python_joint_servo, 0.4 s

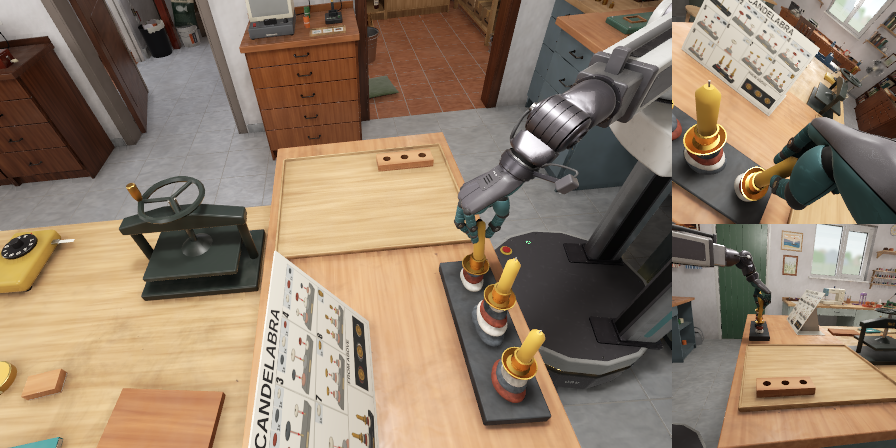R joints -45 90 33 -15 -62 39, 495 412 985, -12 6 -99, 97 20 -11, 13, tips 14 33 122, 23 60 122, 6 61 124, -8 28 64, -17 31 56. Torso joints 697. Base. Camera 650 913 1532, 17 -67 -72, -98 -15 -9
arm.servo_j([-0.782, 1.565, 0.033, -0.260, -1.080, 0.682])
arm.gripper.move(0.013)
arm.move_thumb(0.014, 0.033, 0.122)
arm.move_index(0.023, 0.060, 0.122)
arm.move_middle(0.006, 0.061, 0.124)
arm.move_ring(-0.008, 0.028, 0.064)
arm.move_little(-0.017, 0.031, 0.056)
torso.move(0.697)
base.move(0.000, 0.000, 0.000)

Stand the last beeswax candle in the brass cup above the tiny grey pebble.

arm.servo_j([-0.851, 1.536, 0.023, -0.442, -1.040, 0.786])
arm.gripper.move(0.000)
arm.move_thumb(0.015, 0.045, 0.118)
arm.move_index(0.023, 0.056, 0.121)
arm.move_middle(0.006, 0.053, 0.120)
arm.move_ring(-0.008, 0.029, 0.063)
arm.move_little(-0.016, 0.031, 0.057)
